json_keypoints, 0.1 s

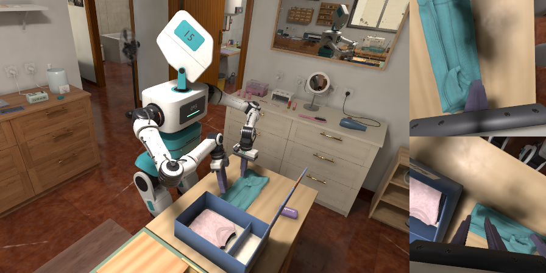R 400 -64 83, 30 0 -95, -30 95 -10, 38. L 397 154 34, 6 0 -100, -100 1 -6, 0. Base. Camera 839 -940 924, -47 73 -50, 82 58 6
{"right": {"points": [363.6, -64.0, 196.9, 408.7, -91.8, 85.4, 391.5, -36.9, 79.8]}, "left": {"points": [389.8, 154.9, 153.8, 386.7, 154.5, 33.4, 406.7, 154.2, 34.6]}, "base": [0.0, 0.0, 0.000]}

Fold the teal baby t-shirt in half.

{"right": {"points": [358.4, -64.0, 195.0, 404.3, -93.8, 83.9, 390.9, -34.7, 79.1]}, "left": {"points": [380.9, 155.4, 163.8, 377.8, 154.8, 43.4, 397.7, 154.5, 44.6]}, "base": [-0.2, 0.0, 0.000]}
